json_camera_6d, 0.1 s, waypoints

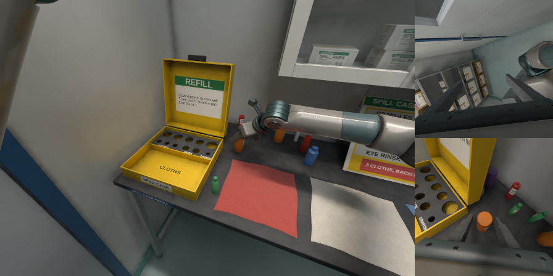R 145 1 744, -25 27 93, 92 -23 32, 62. L -291 -66 -178, -22 97 -8, 37 16 92, 128. Base. Head -2 36. Camera 508, 0 -81 -59
{"right": {"position": [0.145, 0.001, 0.744], "rotation": [-0.305, -0.934, 0.189, 0.918, -0.235, 0.319], "gripper": 0.062}, "left": {"position": [-0.291, -0.066, -0.178], "rotation": [-0.904, -0.171, 0.393, 0.367, 0.161, 0.916], "gripper": 0.128}, "base": [0.000, 0.000, 0.000], "head": [-0.036, 0.629]}

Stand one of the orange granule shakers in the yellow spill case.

{"right": {"position": [0.143, 0.002, 0.750], "rotation": [-0.298, -0.935, 0.192, 0.920, -0.227, 0.321], "gripper": 0.062}, "left": {"position": [-0.291, -0.066, -0.178], "rotation": [-0.900, -0.172, 0.401, 0.376, 0.162, 0.913], "gripper": 0.128}, "base": [0.000, 0.000, 0.001], "head": [-0.037, 0.629]}
